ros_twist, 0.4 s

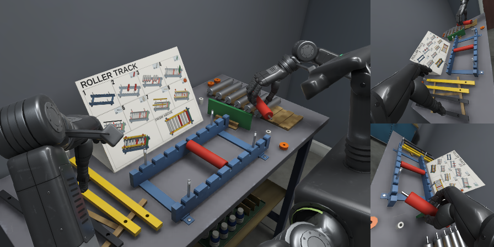R 473 -277 132, 11 13 -99, 52 84 17, 28, tips 15 25 124, 21 69 125, 4 69 126, -13 68 122, -27 66 109. L 448 392 283, 11 -13 -99, -63 76 -17, 96, tips 15 12 123, 21 -106 124, 4 -106 125, -13 -107 122, -28 -104 102. Base. Camera 1 607 693, 57 -60 -56, -72 -70 2

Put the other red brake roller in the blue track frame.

right_twist: {linear: {x: 0.005, y: 0.140, z: -0.029}, angular: {x: -0.03, y: 0.04, z: 0.69}}
right_gripper: {position: 0.013}
right_thumb: {thumb_x: 0.000, thumb_y: 0.000, thumb_z: 0.000}
right_index: {index_x: 0.000, index_y: 0.000, index_z: 0.000}
right_middle: {middle_x: 0.000, middle_y: 0.000, middle_z: 0.000}
right_ring: {ring_x: 0.000, ring_y: 0.000, ring_z: 0.000}
right_little: {little_x: 0.000, little_y: 0.000, little_z: 0.000}
left_twist: {linear: {x: 0.000, y: 0.000, z: 0.000}, angular: {x: 0.00, y: 0.00, z: 0.00}}
left_gripper: {position: 0.096}
left_thumb: {thumb_x: 0.000, thumb_y: 0.000, thumb_z: 0.000}
left_index: {index_x: 0.000, index_y: 0.000, index_z: 0.000}
left_middle: {middle_x: 0.000, middle_y: 0.000, middle_z: 0.000}
left_ring: {ring_x: 0.000, ring_y: 0.000, ring_z: 0.000}
left_little: {little_x: 0.000, little_y: 0.000, little_z: 0.000}
cmd_vel: {linear: {x: 0.000, y: 0.000}, angular: {z: 0.000}}
